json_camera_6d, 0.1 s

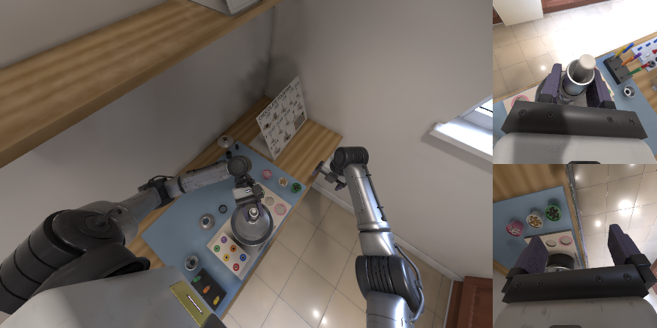R 335 60 683, 0 47 88, 77 57 -30, 94. L 25 173 564, 27 96 0, -95 26 -14, 40. Base. Camera 1662, 0 -47 -88
{"right": {"position": [0.335, 0.060, 0.683], "rotation": [0.642, -0.678, 0.358, 0.766, 0.568, -0.300], "gripper": 0.094}, "left": {"position": [0.025, 0.173, 0.564], "rotation": [0.138, -0.039, -0.990, -0.954, 0.263, -0.143], "gripper": 0.040}, "base": [0.000, 0.000, 0.000]}

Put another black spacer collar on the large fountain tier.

{"right": {"position": [0.335, 0.061, 0.683], "rotation": [0.642, -0.678, 0.358, 0.767, 0.567, -0.301], "gripper": 0.094}, "left": {"position": [0.024, 0.191, 0.596], "rotation": [0.139, -0.035, -0.990, -0.954, 0.264, -0.143], "gripper": 0.030}, "base": [0.000, 0.000, 0.000]}
